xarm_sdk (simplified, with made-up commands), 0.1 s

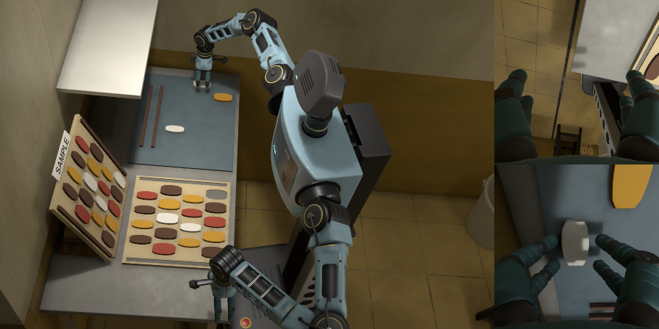R 219 -696 50, 0 1 -100, 22 98 1, 43, tips 19 -29 131, 19 30 131, -19 30 131, -19 -30 131. L 322 270 172, 0 0 -100, 0 -100 0, 112, tips 19 66 131, 19 -66 131, -19 -66 131, -19 66 131. Base. Camera 524 830 1628, -20 -55 -81, -97 20 11
right.set_servo_cartesian([219.2, -695.8, 49.6, 179.7, -0.1, 167.3])
right.set_gripper_position(325)
right.move_thumb(18.7, -29.4, 130.7)
right.move_index(18.6, 29.5, 130.7)
right.move_middle(-18.6, 29.6, 131.1)
right.move_ring(-18.6, -30.0, 131.0)
left.set_servo_cartesian([322.2, 269.6, 171.6, -180.0, -0.2, 0.0])
left.set_gripper_position(850)
left.move_thumb(18.6, 66.1, 131.1)
left.move_index(18.6, -66.1, 131.0)
left.move_middle(-18.6, -66.1, 131.0)
left.move_ring(-18.6, 66.1, 131.0)
base.move(0.0, 0.0, 0.0)

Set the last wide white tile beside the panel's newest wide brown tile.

right.set_servo_cartesian([218.1, -698.7, 44.4, 180.2, -0.1, 167.3])
right.set_gripper_position(326)
right.move_thumb(18.7, -29.2, 130.7)
right.move_index(18.6, 29.8, 130.7)
right.move_middle(-18.6, 29.9, 131.1)
right.move_ring(-18.6, -30.2, 131.0)
left.set_servo_cartesian([322.0, 270.0, 171.6, -180.0, -0.2, 0.1])
base.move(-0.1, -0.2, 0.0)
